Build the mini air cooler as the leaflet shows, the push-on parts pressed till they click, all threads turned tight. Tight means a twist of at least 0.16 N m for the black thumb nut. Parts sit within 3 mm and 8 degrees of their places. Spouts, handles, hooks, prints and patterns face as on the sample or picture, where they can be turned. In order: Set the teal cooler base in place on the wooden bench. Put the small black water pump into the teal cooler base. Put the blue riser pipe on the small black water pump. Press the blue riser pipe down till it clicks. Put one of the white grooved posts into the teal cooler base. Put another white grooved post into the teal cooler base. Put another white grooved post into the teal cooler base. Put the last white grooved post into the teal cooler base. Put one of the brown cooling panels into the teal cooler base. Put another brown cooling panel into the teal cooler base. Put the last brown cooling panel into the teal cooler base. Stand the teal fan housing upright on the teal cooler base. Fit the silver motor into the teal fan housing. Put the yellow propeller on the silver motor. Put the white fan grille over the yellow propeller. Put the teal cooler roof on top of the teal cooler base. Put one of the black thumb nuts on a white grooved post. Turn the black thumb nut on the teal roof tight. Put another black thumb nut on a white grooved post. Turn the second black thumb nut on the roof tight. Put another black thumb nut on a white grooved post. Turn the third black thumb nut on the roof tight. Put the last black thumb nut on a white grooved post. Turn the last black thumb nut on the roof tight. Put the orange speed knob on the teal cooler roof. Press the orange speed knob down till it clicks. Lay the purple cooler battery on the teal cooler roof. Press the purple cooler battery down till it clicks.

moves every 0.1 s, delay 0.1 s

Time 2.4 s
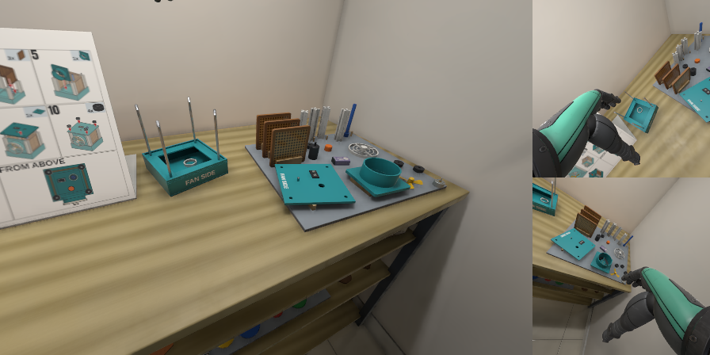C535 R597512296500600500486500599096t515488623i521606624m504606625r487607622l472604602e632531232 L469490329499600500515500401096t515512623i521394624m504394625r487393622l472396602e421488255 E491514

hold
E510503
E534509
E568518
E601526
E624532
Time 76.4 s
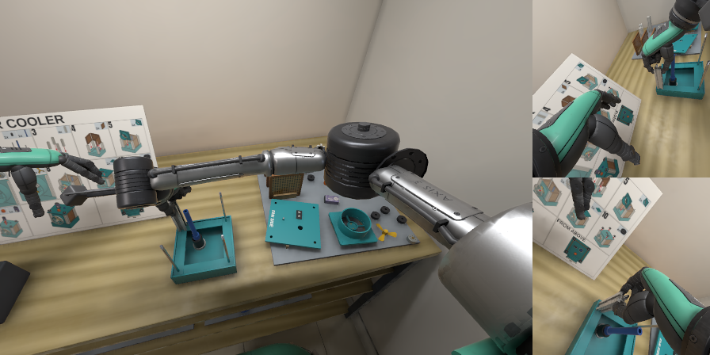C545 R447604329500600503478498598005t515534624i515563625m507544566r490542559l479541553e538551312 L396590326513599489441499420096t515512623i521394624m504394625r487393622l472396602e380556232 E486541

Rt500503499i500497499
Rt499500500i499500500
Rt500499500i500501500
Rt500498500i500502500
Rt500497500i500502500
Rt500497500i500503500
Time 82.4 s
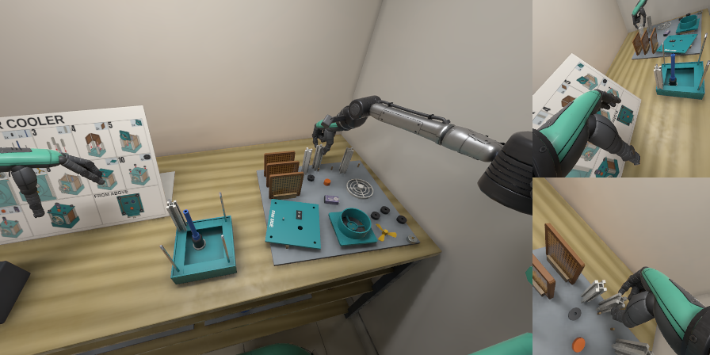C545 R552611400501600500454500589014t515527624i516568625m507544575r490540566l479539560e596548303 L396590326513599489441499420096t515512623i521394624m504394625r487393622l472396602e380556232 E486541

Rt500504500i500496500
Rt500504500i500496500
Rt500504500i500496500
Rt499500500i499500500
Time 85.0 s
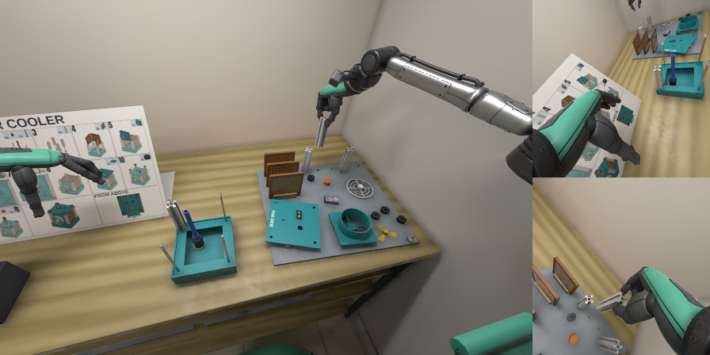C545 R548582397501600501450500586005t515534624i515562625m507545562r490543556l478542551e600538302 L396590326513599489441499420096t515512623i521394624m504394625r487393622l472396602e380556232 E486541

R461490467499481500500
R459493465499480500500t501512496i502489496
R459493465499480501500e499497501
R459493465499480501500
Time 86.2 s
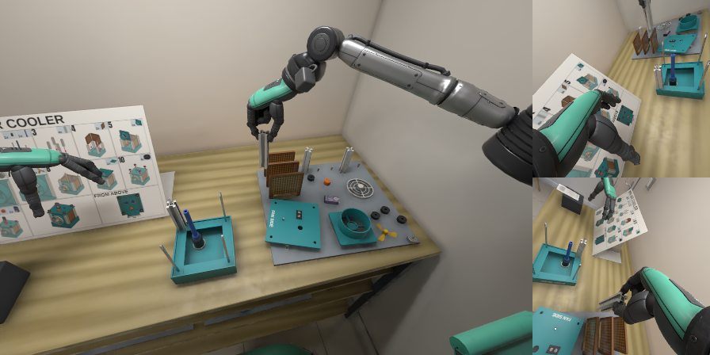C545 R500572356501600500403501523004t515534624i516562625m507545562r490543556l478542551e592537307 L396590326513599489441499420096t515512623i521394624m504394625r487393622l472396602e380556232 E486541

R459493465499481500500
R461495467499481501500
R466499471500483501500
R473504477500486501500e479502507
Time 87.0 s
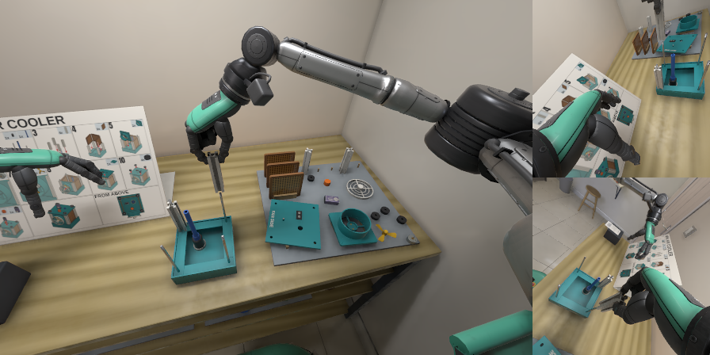C545 R476572336501600501402501482004t515534624i516562625m507545562r490543556l478542551e576538314 L396590326513599489441499420096t515512623i521394624m504394625r487393622l472396602e380556232 E486541

R500500500
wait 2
R501500500
hold
R501501500
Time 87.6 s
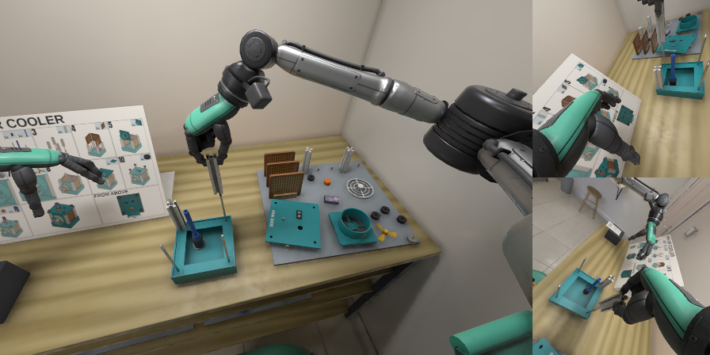C545 R476572335500600501402500482004t515534624i516562625m507545562r490543556l478542551e576538314 L396590326513599489441499420096t515512623i521394624m504394625r487393622l472396602e380556232 E486541

R501502500
R501503500500499500500
R501503499
R501503499
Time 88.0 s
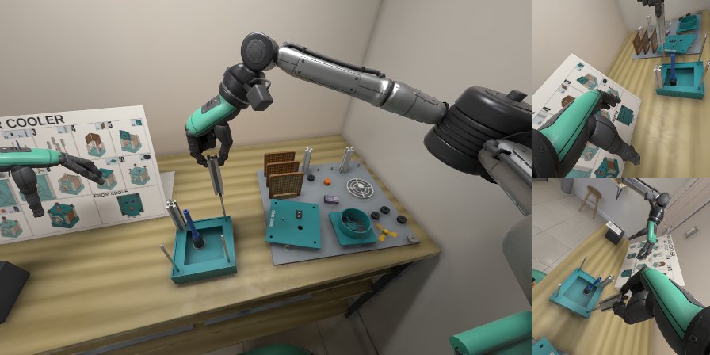C545 R476573335500600501402500482004t515534624i516562625m507545562r490543556l478542551e576539314 L396590326513599489441499420096t515512623i521394624m504394625r487393622l472396602e380556232 E486541

R501503500
R500503500
R500502500
hold
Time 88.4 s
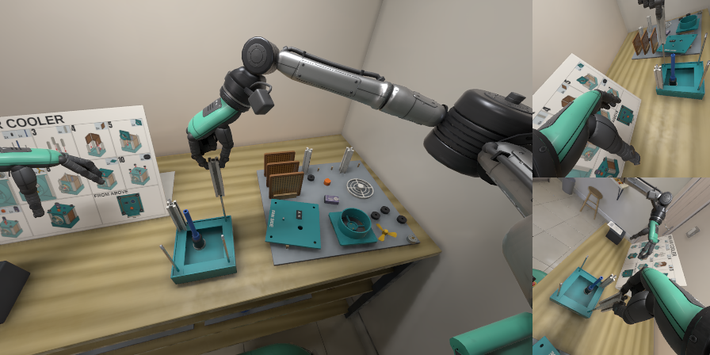C545 R476574335500600501402500481004t515534624i516562625m507545562r490543556l478542551e576540313 L396590326513599489441499420096t515512623i521394624m504394625r487393622l472396602e380556232 E486541

hold
hold
R500502500
R500506500
R500513500
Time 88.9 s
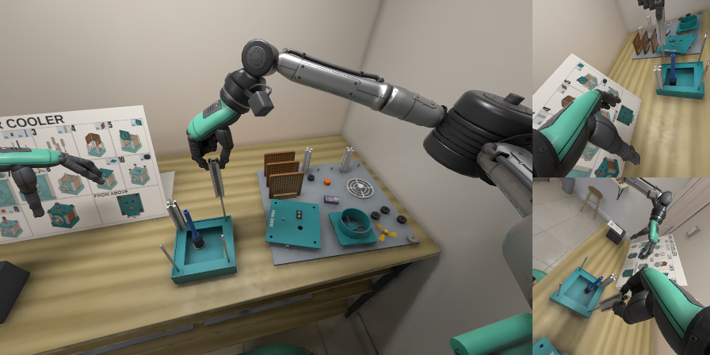C545 R476575335500600501402500481004t515534624i516562625m507545562r490543556l478542551e576540313 L396590326513599489441499420096t515512623i521394624m504394625r487393622l472396602e380556232 E486541

R500520499
R500526499
R501529499
R501531500e502510498
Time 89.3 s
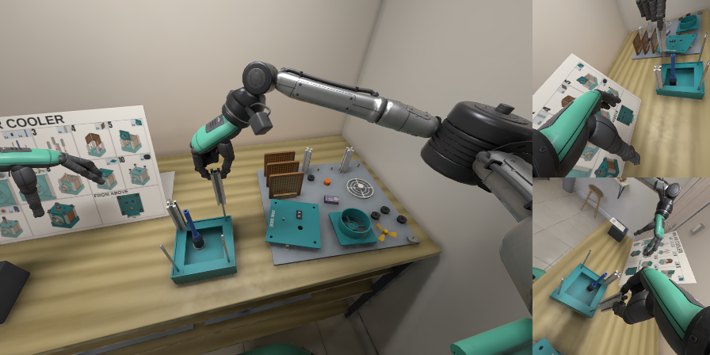C545 R476582335500600501402500481004t515534624i516562625m507545562r490543556l478542551e577543313 L396590326513599489441499420096t515512623i521394624m504394625r487393622l472396602e380556232 E486541

R500531500
R500530500
R500528499
R500524499
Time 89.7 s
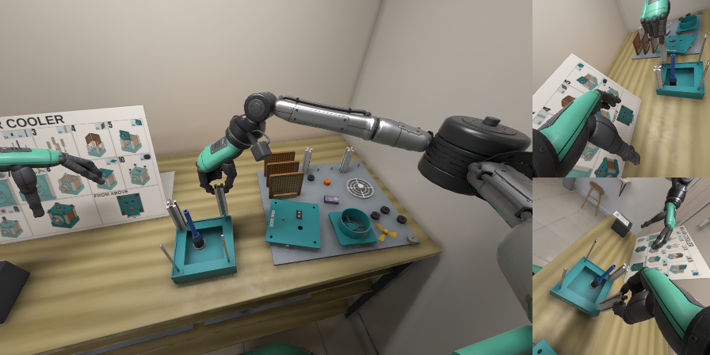C545 R476596335500600500402500481004t515534624i516562625m507545562r490543556l478542551e577548312 L396590326513599489441499420096t515512623i521394624m504394625r487393622l472396602e380556232 E486541

R500519499
R500513499
R500509499
R500505500
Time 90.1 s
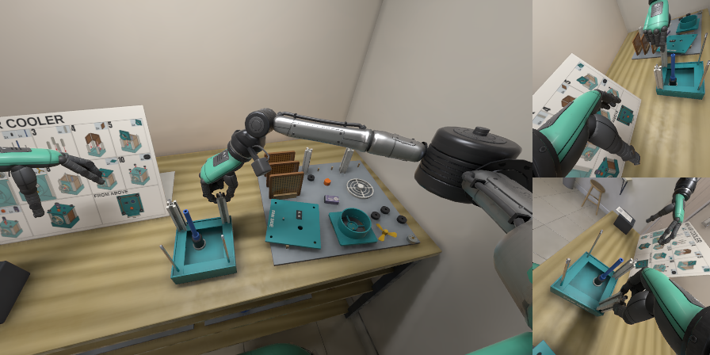C545 R476603335500600501402500481004t515534624i516562625m507545562r490543556l478542551e577551311 L396590326513599489441499420096t515512623i521394624m504394625r487393622l472396602e380556231 E486541

R500503500
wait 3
Rt501506499i501495499
Rt500501500i500500501
Rt500499500i500501500
Rt500499500i500501500
Rt500498499i500502499
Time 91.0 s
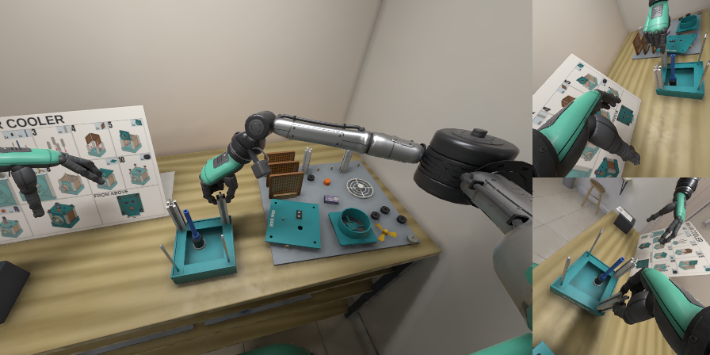C545 R476604335500600501402500481006t515533624i516563625m507545562r490543556l478542551e577552311 L396590326513599489441499420096t515512623i521394624m504394625r487393622l472396602e380556232 E486541

Rt500497500i500503500
Rt501491500i500508500m500499504r500500503l500499503
Rm500498507r500499504
Ri499503500m499499508r500498507l501498506
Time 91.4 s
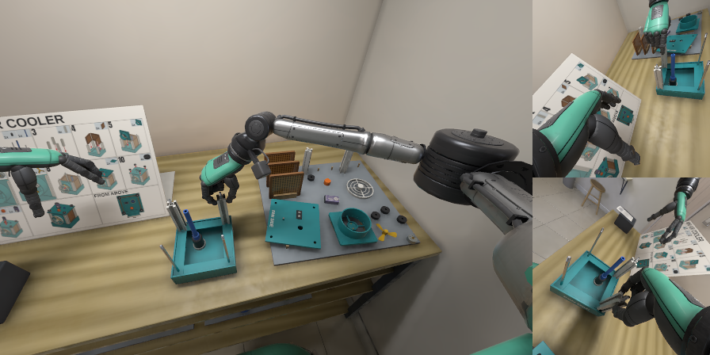C545 R476605335500600501402500481012t515529624i516567625m507545563r490543556l478542552e577552311 L396590326513599489441499420096t515512623i521394624m504394625r487393622l472396602e380556232 E486541

Rt500498500m499500506l501499503
R500498499m500500503r500501503l500500503
R500495499m500500504r500500502l500500502
R501491502500501500500m500500504r500500502
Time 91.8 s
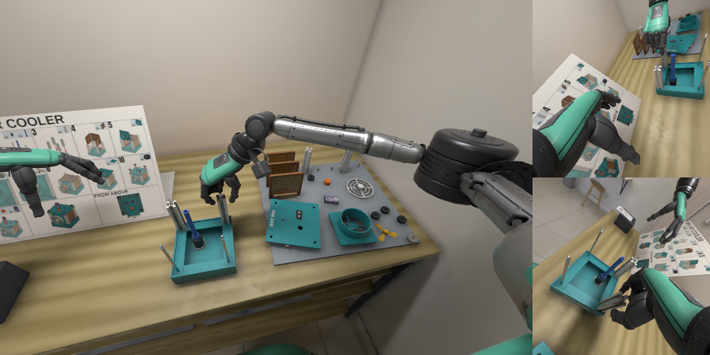C545 R476605335500600501402500481019t515523624i515571625m506543571r490541563l478540556e577552311 L396590326513599489441499420096t515512623i521394624m504394625r487393622l472396602e380556232 E486541

R503486506m500501504r500499502
R507485514500503500500t500498500i500501500m500500501l501500501
R512487524500505500500e505491500
R517492535500508500500r500500501e505492500
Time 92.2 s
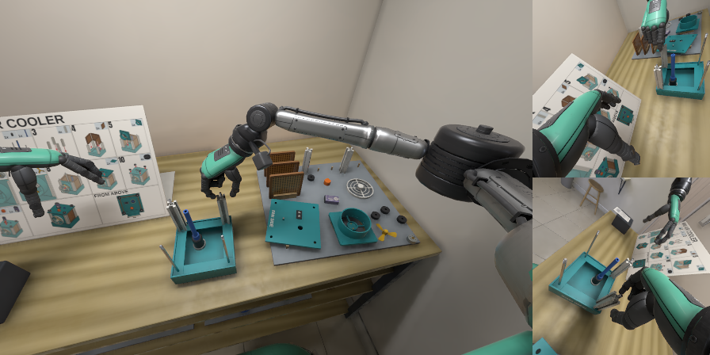C545 R477600337500600501401500483020t515523624i515571625m506544575r490540565l478540559e578550312 L396590326513599489441499420096t515512623i521394624m504394625r487393622l472396602e380556232 E486541

R521496544500510500500l500499501
R523501548500511500500
R524502551500511500500
R525503550500511500500
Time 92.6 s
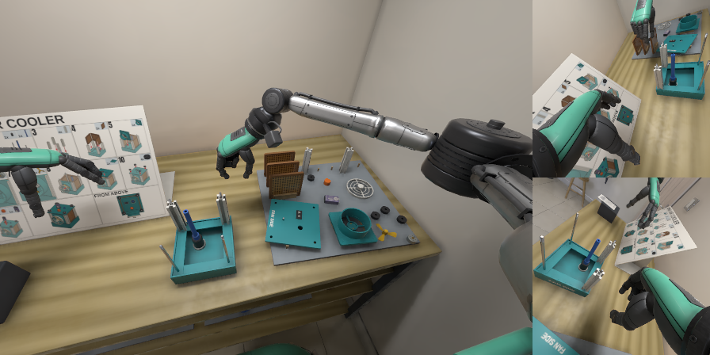C545 R485598354500600500400500496021t515521624i515572625m506543575r490540566l478539560e579549311 L396590326513599489441499420096t515512623i521394624m504394625r487393622l472396602e380556232 E486541

R526502548500511500500
R530502543501511500500
R535502538501511500500e503496500
R542502532501511499500e511495497
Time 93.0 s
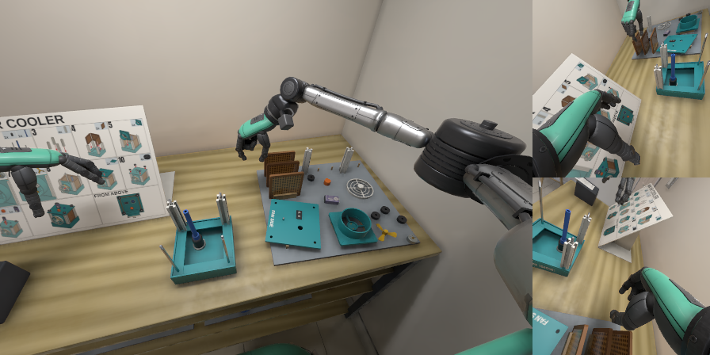C545 R496599373500600500401500511021t515521624i515572625m506543575r490540566l478539560e577549312 L396590326513599489441499420096t515512623i521394624m504394625r487393622l472396602e380556231 E486541

R547502526501511499500e516496495
R551502522500511500500e520499493
R553502520500511500500e520499492
R552503519500511500500e517500493
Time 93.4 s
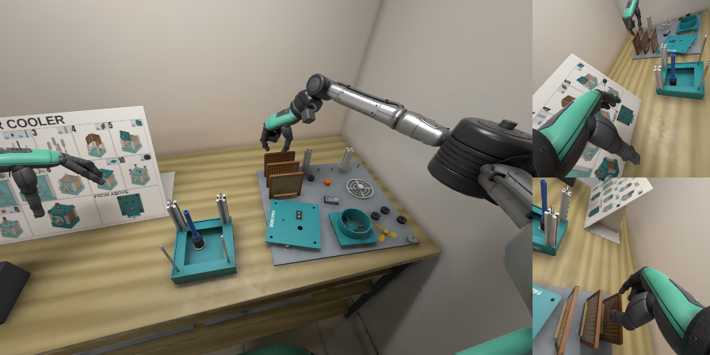C545 R514600384501600500403501526021t515521624i515572625m506543575r490540566l478539560e582548310 L396590326513599489441499420096t515512623i521394624m504394625r487393622l472396602e380556232 E486541

R550504519500510499500e513500493
R544507517500509500500e509501496
R534510513500507500500
R523511509500505500500
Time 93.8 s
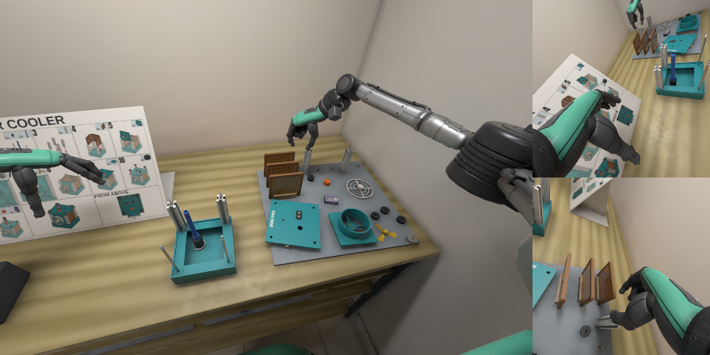C545 R532602391501600500407501538021t515521624i515572625m506543575r490540566l478539560e587548308 L396590326513599489441499420096t515512623i521394624m504394625r487393622l472396602e380557232 E486541

R512510505500503499500
R505508502
hold
hold
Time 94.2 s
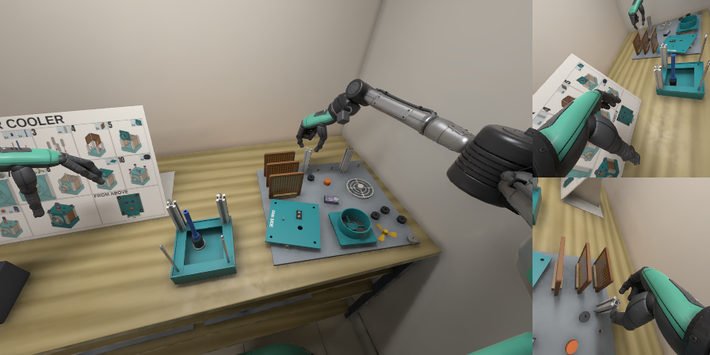C545 R540606394501600500410501544021t515521624i515572625m506543575r490540566l478539560e588549308 L396590326513599489441499420096t515512623i521394624m504394625r487393622l472396602e380556232 E486541

hold
R500501500
R500503500
R500506500
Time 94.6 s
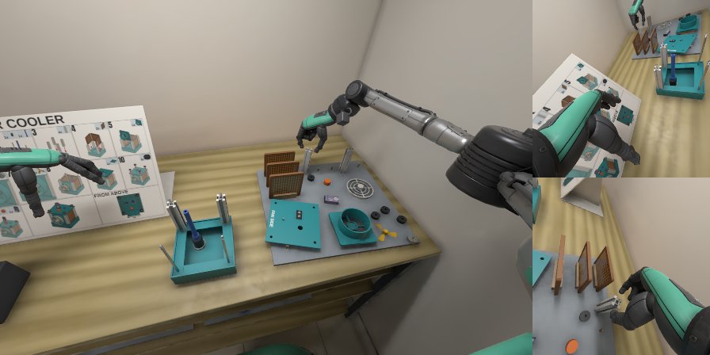C545 R540607394501600500410501544021t515521624i515572625m506543575r490540566l478539560e588549308 L396590326513599489441499420096t515512623i521394624m504394625r487393622l472396602e380556232 E486541

R500508500501500500500
R500509500
R500509500
R500507500
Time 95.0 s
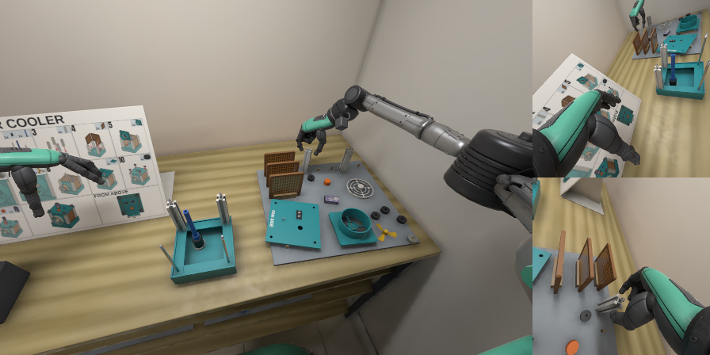C545 R540610395501600501410501544021t515521624i515572625m506543575r490540566l478539560e587551307 L396590326513599489441499420096t515512623i521394624m504394625r487393622l472396602e380556232 E486541

R500504500
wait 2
R500500499t500502500i500499500
Rt500505500i500497500
hold
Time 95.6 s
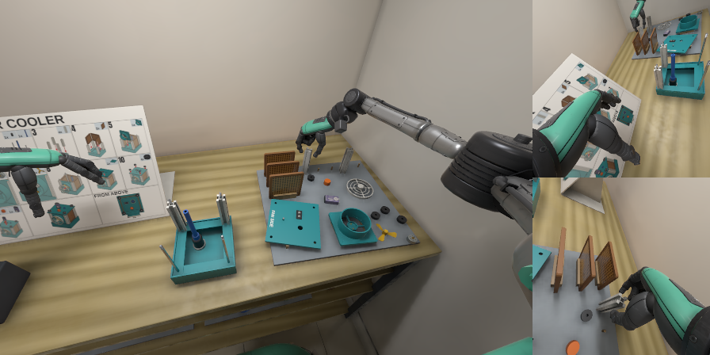C545 R540611395501600501410501544021t515522624i515572625m506543575r490540566l478539560e587552308 L396590326513599489441499420096t515512623i521394624m504394625r487393622l472396602e380556232 E486541

Rt500504500i500496500
Rt500503500
Rt500503500i500496500
Rt500503500
Rt500503500i500496500
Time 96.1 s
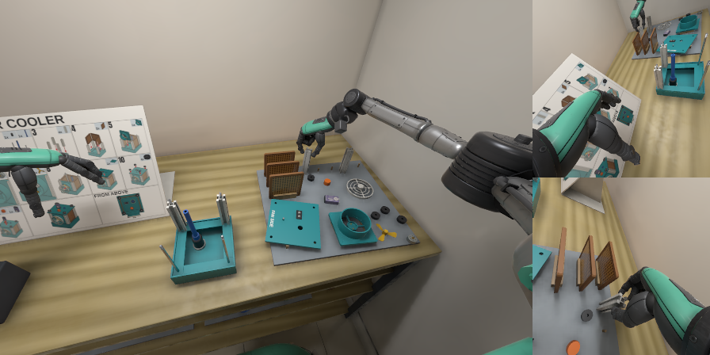C545 R540612394501600501410501544011t515528624i515566625m506543575r490540566l478539560e587552307 L396590326513599489441499420096t515512623i521394624m504394625r487393622l472396602e380556232 E486541

Rt500503500i500496500
Rt499503500i500496500
Rt499503500i500496500
Rt500501500i500499500
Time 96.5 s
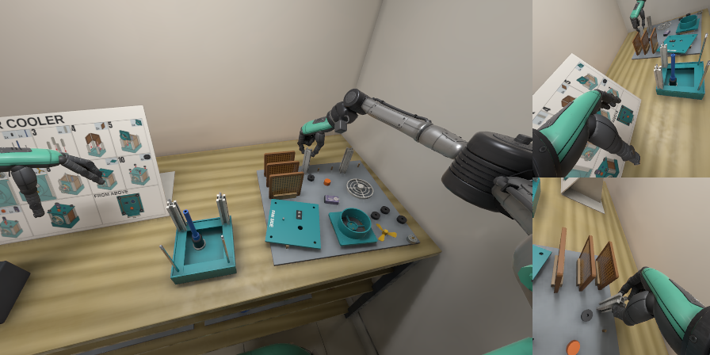C545 R540612394501600501410501544007t515531624i515563625m506543575r490540566l478539560e587552307 L396590326513599489441499420096t515512623i521394624m504394625r487393622l472396602e380556232 E486541

Rt501505498i501495498m500500498r500500498l501501499
Rm500500497r500500497l501500497
R500499500t501507499i501494499m500500497r500500497l501500497
R500494500t501506499m500500497r500500497
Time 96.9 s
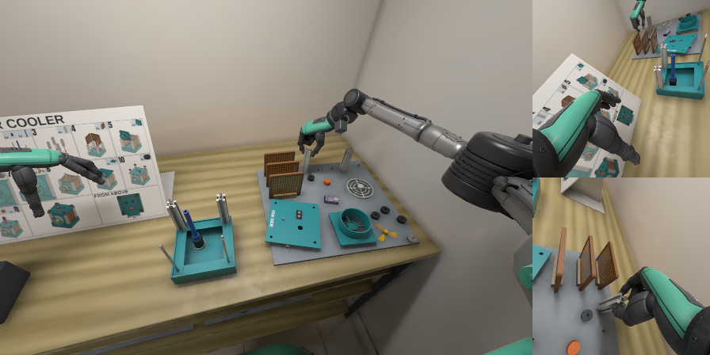C545 R540612394501600501410501544006t515532624i516562625m507543572r490540564l479539558e587552307 L396590326513599489441499420096t515512623i521394624m504394625r487393622l472396602e380556232 E486541

R500487500m500500497r500500497l500500498
R500483500m500500497r500500497l500500498
R500484500
R501490500m500500497r500501498l500501498
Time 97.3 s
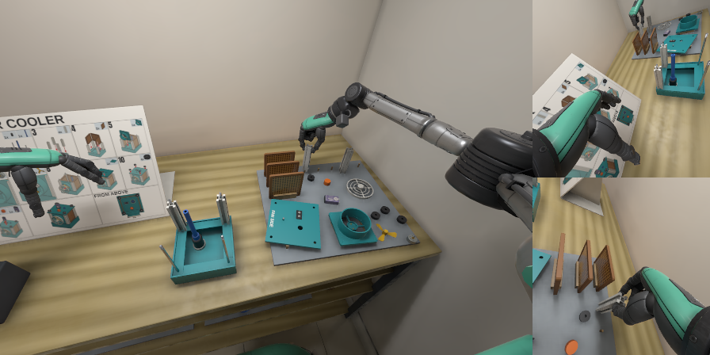C545 R540608395501600501410501544005t515532624i516562626m507543569r490540561l479539555e588550307 L396590326513599489441499420096t515512623i521394624m504394625r487393622l472396602e380556232 E486541

hold
hold
hold
R499494499
R500487499
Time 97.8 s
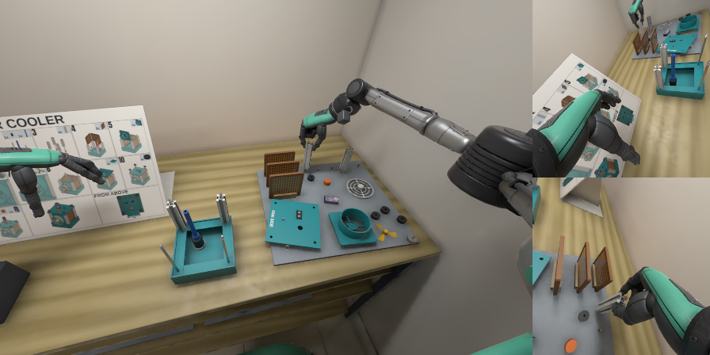C545 R540605395501600501410501544005t515532624i516562626m507543566r490541559l478540554e588549307 L396590326513599489441499420096t515512623i521394624m504394625r487393622l472396602e380556232 E486541

R500474500
R500464500
R497455497e506480500
R494453493500499500500e507479499
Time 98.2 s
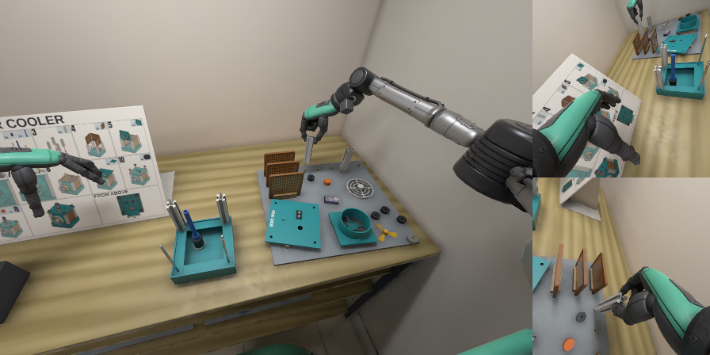C545 R540596395501600501410501544005t515532624i516562626m507543566r490541559l478540554e589546307 L396590326513599489441499420096t515512623i521394624m504394625r487393622l472396602e380556232 E486541

R487457485500497501500
R479466477500495501500
R471475469499494500500
R465481463499493500500t501506499i501493498m500501499r500501499l500501500
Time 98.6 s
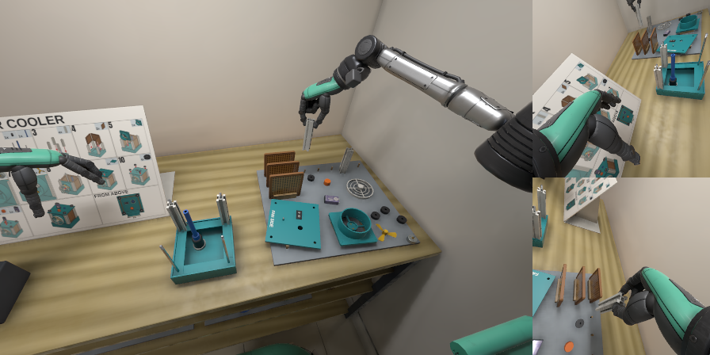C545 R535580389501600501409500541005t515532624i516562626m507543566r490541559l478540554e593540306 L396590326513599489441499420096t515512623i521394624m504394625r487393622l472396602e380556232 E486541

R463485460500492500500t501508498i501492497l500501499
R462485459500492501500t501509498i501491497m500501498r500501498l500501498e506496496
R462485459499492501500t501511497i501490497m500501498e502494499
R461485459499492501500t501512496i502489496r500501498e499493501
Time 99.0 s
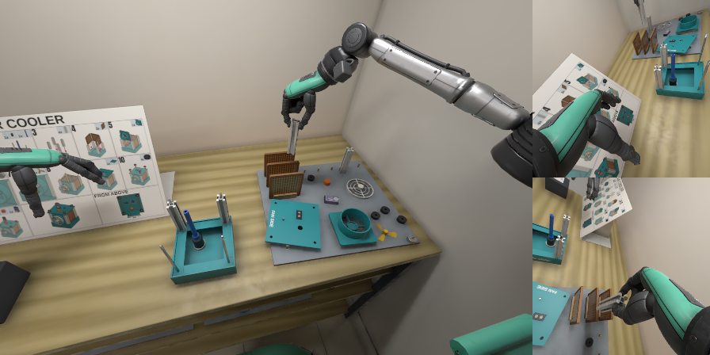C545 R521573374501600501405500531006t516532624i516561625m507545565r490542558l478541552e596538304 L396590326513599489441499420096t515512623i521394624m504394625r487393622l472396602e380556232 E486541

R461486459499492500500t501512496m500500499
R461485459500492500500t501510497i502490497m500500499
R462487459500491501500t501506499i501495499
R462490459500491501500t500504499i500496499m500500501r500500501
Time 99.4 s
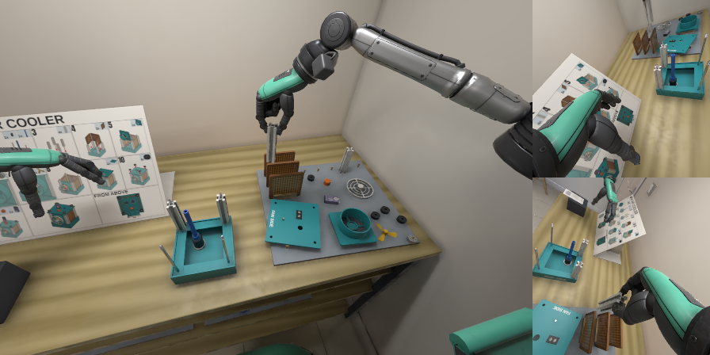C545 R507568360500600501402500522005t516533624i516561625m507545563r490543556l478541551e595536305 L396590326513599489441499420096t515512623i521394624m504394625r487393622l472396602e380556232 E486541

R462494459499492501500m500499502l501500501
R461496459500492500500e483496509
R461500458500492500500r500499501e482496509
R461501458500492501500e478497510
